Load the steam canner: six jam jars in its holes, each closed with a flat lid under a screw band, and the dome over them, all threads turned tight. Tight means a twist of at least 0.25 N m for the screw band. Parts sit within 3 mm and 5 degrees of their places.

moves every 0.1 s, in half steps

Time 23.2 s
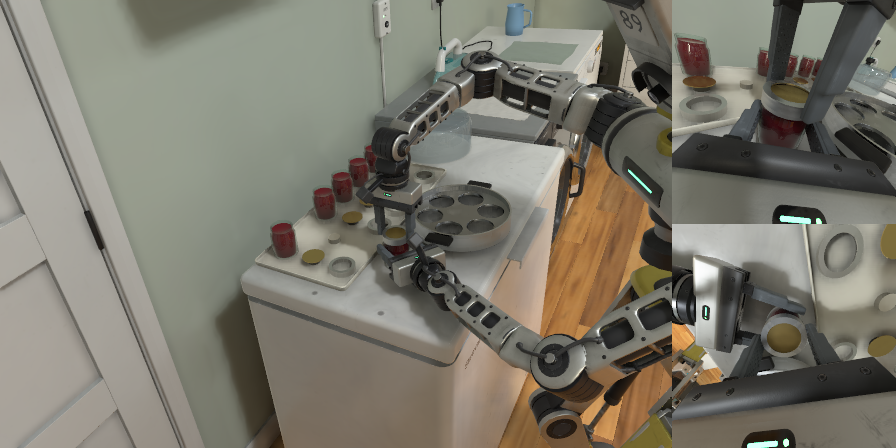C532 R516673505500600500423500564059e569603551 L514680509461509592592500539059e570664396

R502502500500620500500e499490496
R502502500500620500500
R500502500500618500500
R500502500500618500500
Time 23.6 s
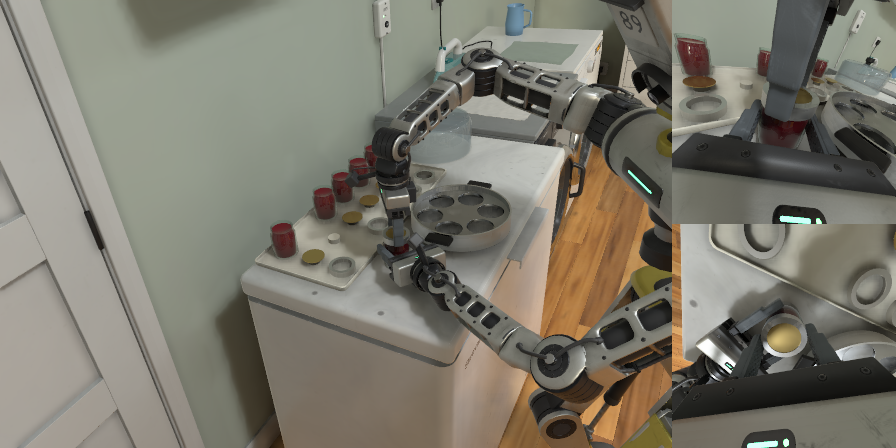C532 R516673505500600500503500600059e569602550 L514680509461509592592500539059e569664396

R500502500500618500500e499490496
R500502500500618500500
R500502500500618500500
R500502500500618500500
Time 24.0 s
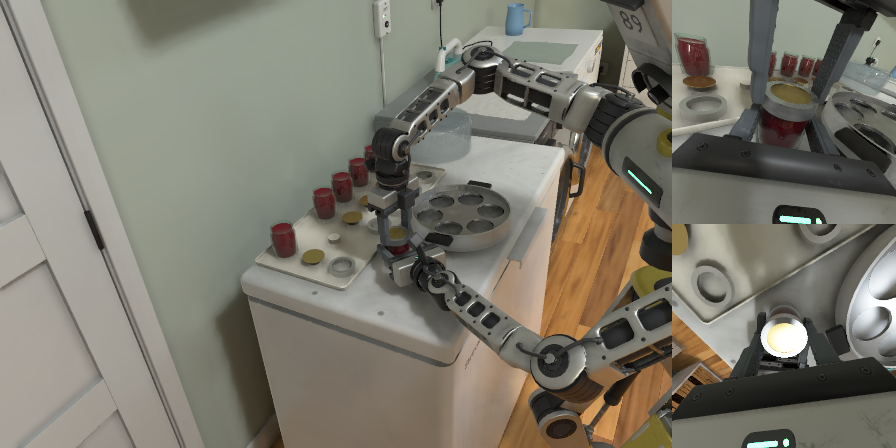C532 R516673505500600500580500560059e569600550 L514680509461509592592500539059e569664396

R500502500500618500500e499490496
R500502500500618500500
R500502500500614500500
R500500500500596500500
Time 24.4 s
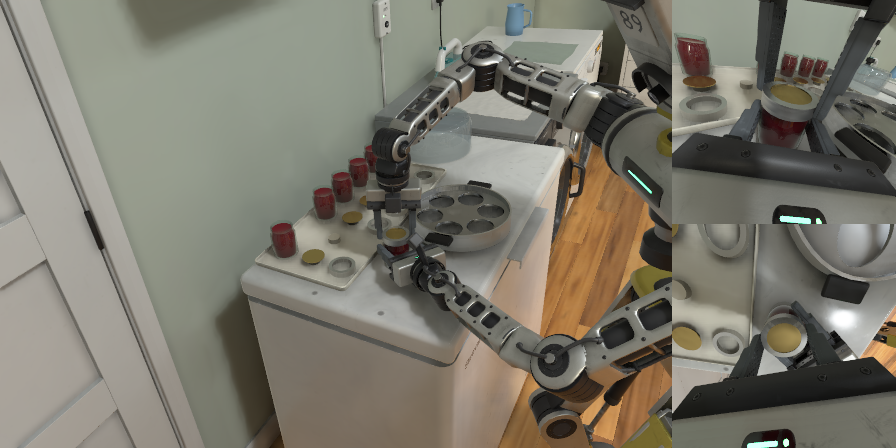C532 R516673505500600500598500479059e569599549 L514680509461509592592500539059e569664396

R500500500500562500511
R500500500500488500500e502494500
R500500500500418500500
R500500498500388500500
